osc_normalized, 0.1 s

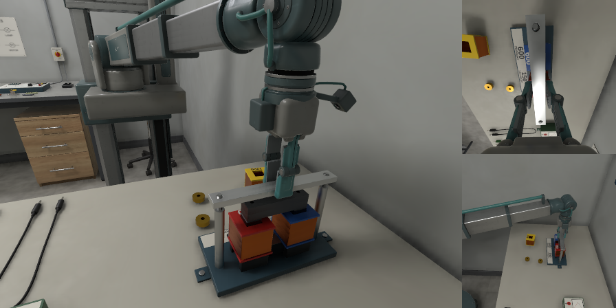R 826 222 154, 0 0 -100, 100 0 0, 23. Camera 1096 37 349, -84 33 -42, 36 93 2

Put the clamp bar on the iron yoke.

[-0.004, 0.001, -0.014, 0.000, 0.000, 0.000, 1.00]
